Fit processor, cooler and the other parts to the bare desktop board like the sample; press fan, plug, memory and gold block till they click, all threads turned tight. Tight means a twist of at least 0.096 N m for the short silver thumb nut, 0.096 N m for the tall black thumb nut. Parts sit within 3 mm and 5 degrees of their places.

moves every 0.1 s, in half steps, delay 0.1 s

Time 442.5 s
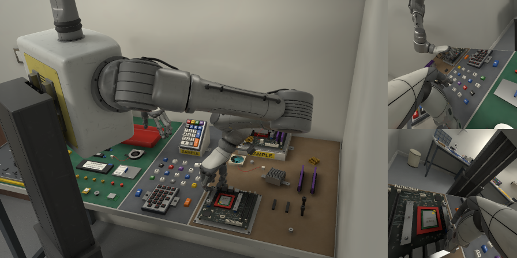C531 R501708503498600499413498450009t517534622i518570624m507547580r489544571e551609455 L444684570501600500424500565104t509510633i525388635m507387635r489387631e346610614

R496500495500422500500t501506498i501493497m500500498r500500498e486498577
R496498498500400500500t501511496i502489495m500500496r500500497
R497498500500396500500t501511497i502490496r500500497
R496498498499396498500t499496502i499504503m500500502r500500502
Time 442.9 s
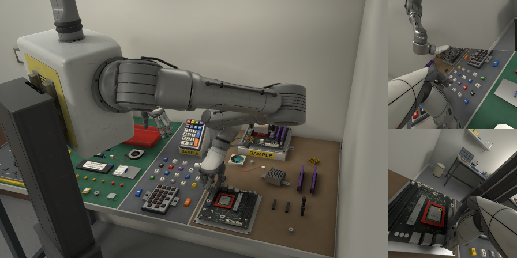C531 R501708503499600499443498418001t518538621i519563621m507547577r489544569e549609466 L444684570500600500424500565104t509510633i525388635m507387635r489387631e346610614

R496498495499396498500i498505503m500499504e472490580
R498498494499394498500t499494502i498506503m500500502r500500503
R499498496499394498500t500498501i500500501m500500501
R500500497500394497500t500501500i501494500
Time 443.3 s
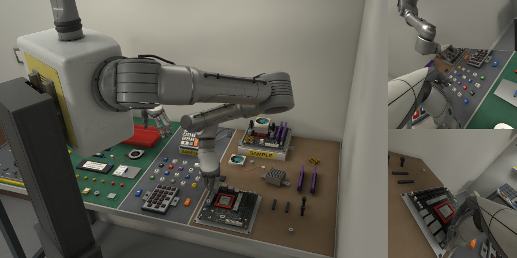C531 R501708502500600498522498402008t517533623i518568624m507547579r489543571e542606484 L443684570501600500424501565104t509510633i525388635m507387635r489387631e346610614

R500500497502402499500m500500501
R500500497500436500500i500494499
R498498497500474500500t500502499i500498499
Rt501507498i501493497m500500499r500500499
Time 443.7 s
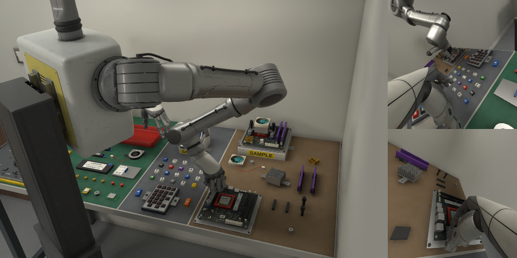C531 R501708502501600498569498427004t517534623i519563625m507547580r489543571e540605489 L443684570501600500424501565104t509510633i525388635m507387635r489387631e346610614

Rt501512496i502488494m500500497r500500497
R499500498500508500500t501515495i503485492m500500496
R499500498500548500500t501513495m500500496r500500497
R500500500502594499500t501513496i503485492m500500497r500500497
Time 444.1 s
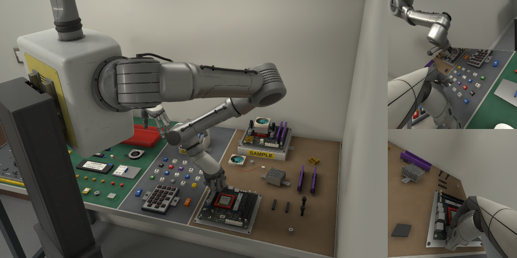C531 R501708502501600498569498428000t518538622i519562624m507547577r489544569e539605490 L444684570501600500424501565104t509510633i525388635m507387635r489387631e346609614

R500500500502618499500t501513496m500500497r500500497
R500500500500624500500t501513495m500500497r500500497
R500500500500626503500t501513495m500500497r500501497
R501502502501626502500t501514495m500500497r500501497
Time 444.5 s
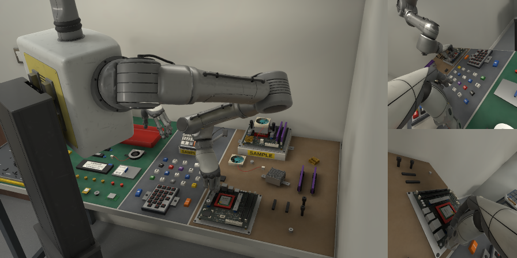C531 R500708502501600498503498400000t518537622i519561623m507547573r489544565e544608479 L444684570501600500424501565104t509510633i525388635m507387635r489387631e346610614

R503502500501626502500t501514495i502488494m500500497r500501497e528506403
R504504499501626502500t501514495m500501498
R504504499501626502500t501514494m500501498r500501498
R506506498501626502500t501514495i502488495m500501499e514504376
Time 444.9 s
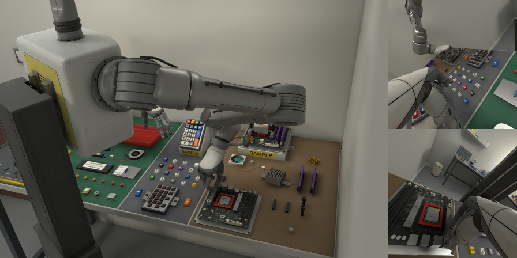C531 R500707503499600499426499433000t517537622i519560622m507547569r489545561e550609460 L443684570501600500424501565104t509510633i525388635m507387635r489387631e346609614

R506506495503626500500t501514495m500501499r500502499
R508508494503626500500t501514495
R508510494503622500500t501512496i502489495
R505510494501618502500t500508497i501493497m500500501r500499501
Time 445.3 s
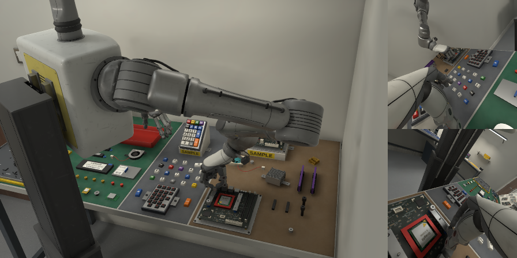C531 R501707504499600500401500514001t518537622i519560622m507549568r489547560e552609435 L443684570501600500424501565104t509510633i525388635m507387635r489387631e346609614

R502510493504612502500t500506498i501494498m500499503r500499502
R501508492504610502500
R499508491503610500500t500505499i500497500m500499503r500499503e361640354
R497508492502614499500t500505499m500500503r500499503
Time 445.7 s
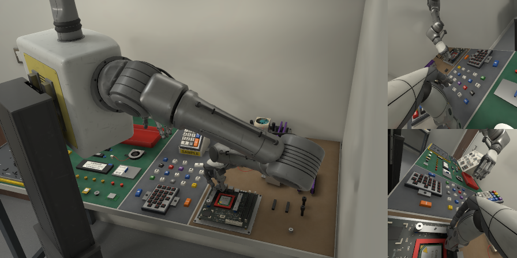C531 R501707504499600501440499580001t517537622i519559622m507548570r489546562e541620408 L444684570501600500424501565104t509510633i525388635m507387635r489387631e346610614

R497508492503618498500
R500508493502622496500t500505499m500500503r500499502
R500510493500626497500
R500510493500628497500t500505499
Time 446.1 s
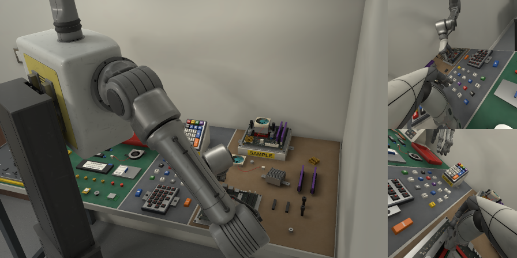C531 R501707503500600502516498599001t517537622i519560622m507547573r489545565e505650390 L443684569501600500424501565104t509510633i525388635m507387635r489387631e346610614

R500508493499626498500r500500501e278602580
R498508494499626498500t500505499e304576611
R495510494496626498500t500505499e354552626
R495510496496626498500e421536629
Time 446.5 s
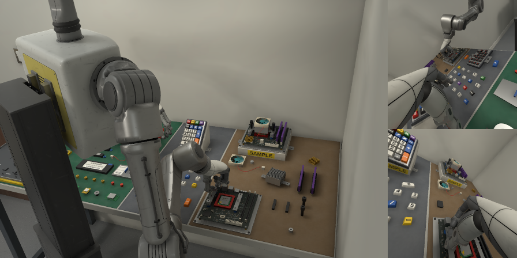C531 R502707502501600502586498551000t517537622i519559622m507547575r489544566e462671403 L443684570501600500424501565104t509510633i525388635m507387635r489387631e346610614

R496508498497624500500t500504499e443524636
R496510498499622498500t500505499e440514642
R495508496497602500500t500503500i500498500e468506620
R495508496497562500500t500501500i500500501e501504569
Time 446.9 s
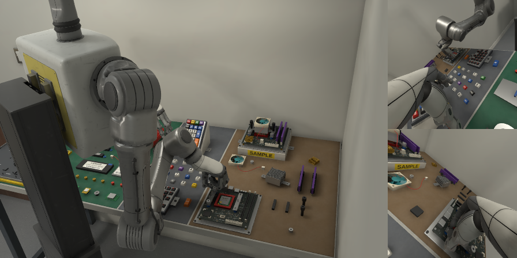C531 R501707502502600501595498468001t517536622i519559622m507547575r489544566e446677430 L444684570501600500424500565104t509510633i525388635m507387635r489387631e346610614

R498506497497510500500t500499500i500500499e524504505
R500504497498446501500t500499500i500501500
R502502496498400501500t500498500i500501500e581492377
R501500494500378500500i500501500
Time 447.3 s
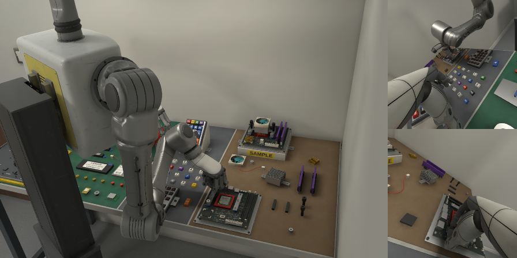C531 R501708502502600499590498457002t517536622i519561622m507547575r489544566e450677433 L444684570501600500424501565104t509510633i525388635m507387635r489387631e346610614

R499500496500374500500t500498500i500502500e628458353
R499500498501374502500
R500500500501374502500e665418383
R500498500501374502500t500501500i499502500m500500501r500500501
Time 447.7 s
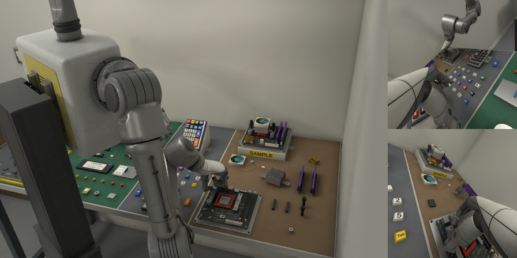C531 R502708502503600500592497540006t517534622i519563623m507547575r489544566e474670405 L443684569501600500424501565104t509510633i525388635m507387635r489387631e346610614

R500498497501374502500m500500502r500500502e686376436
R499498498502374503500m500500502r500499503
R499498498501376504500i500502501m499500502r500499503
R499496498501378504500m499500502
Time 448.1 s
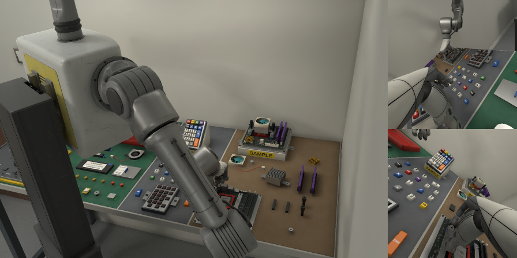C531 R501708503502600501517498599006t517534622i519565623m507547577r489544569e518641393 L444684570501600500424500565104t509510633i525388635m507387635r489387631e346610614

R503496498501384504500m500500502r500500502e649362579
R503496498501394504500m500500502e616386591
R499496498499400506500m500500502e599394616
R497494500500402503500
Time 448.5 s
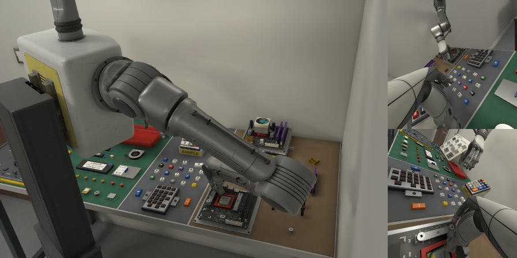C531 R502708503501600502449499586006t517534622i519567624m507547579r489543571e539623405 L444684570500600500424500565104t509510633i525388635m507387635r489387631e346610614

R500494500498400501500e574396664
R500496500497396500500
R496496501496386501500
R494494499497378502500
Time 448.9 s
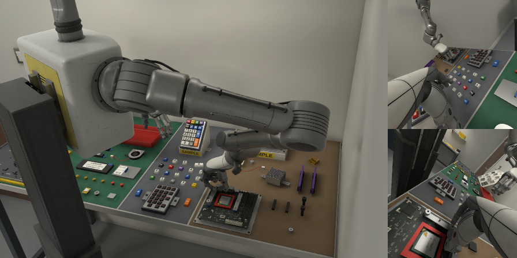C531 R502708503500600502406499533007t517534622i519567624m507547580r489543571e553604433 L444684570500600500424500565104t509510633i525388635m507387635r489387631e346610614

R493494498497374502500
R493496498496374501500e482504632
R496500498496374498500
R497498500497374500500e469496624
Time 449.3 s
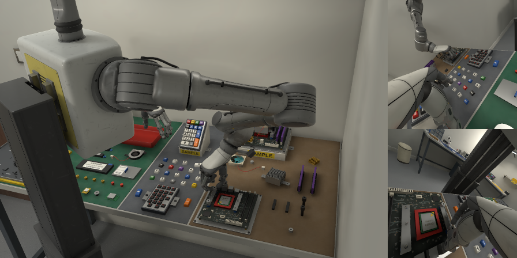C531 R501708502498600500413499450006t517535622i519567624m507547580r489543571e552604457 L444684570500600500424500565104t509510633i525388635m507387635r489387631e346610614

R499498498499374498500
R499498496499376498500
R499498496498376497500e461492593
R499498496498374497500t500501500i500498500
